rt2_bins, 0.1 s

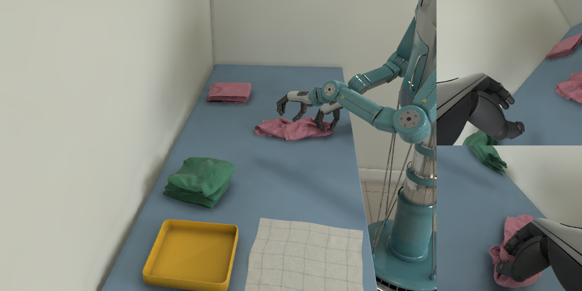R 406 -76 44, 7 1 -100, 99 14 7, 18, tips 15 30 124, 21 62 125, 4 64 126. L 559 128 201, 33 -18 -93, -87 33 -37, 37, tips 15 -21 124, 21 -73 125, 4 -73 125. Base. Camera 527 1619 966, 17 -84 -52, -98 -18 -4

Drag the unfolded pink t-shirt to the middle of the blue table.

0 128 128 129 128 128 128 136 128 128 128 128 129 128 128 130 128 128 128 128 128 128 128 157 128 128 128 128 128 128 128 128 128 128 128 128
